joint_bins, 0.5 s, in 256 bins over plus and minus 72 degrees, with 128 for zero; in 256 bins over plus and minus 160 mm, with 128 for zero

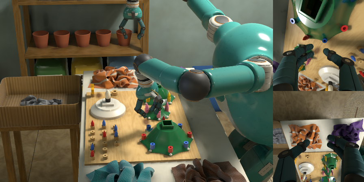R joints 117 105 -76 100 107 -98 -157, 462 -443 964, 0 0 -100, -100 -1 0, 47, tips 0 -32 145, 12 32 147, -12 31 147. L joints 120 68 -87 114 -69 72 95, 440 103 854, -13 -20 -97, 88 42 -21, 25, tips 0 21 145, 12 -22 147, -12 -20 146. Torso joints 362. Base. Camera 631 1543 1714, -9 -88 -47, -100 9 1

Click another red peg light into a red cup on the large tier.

132 128 123 128 128 129 128 95 128 128 128 128 128 128 128 128 128 127 123 127 97 123 130 129 52 128 129 128 128 128 128 128 128 128 129 128 128 128
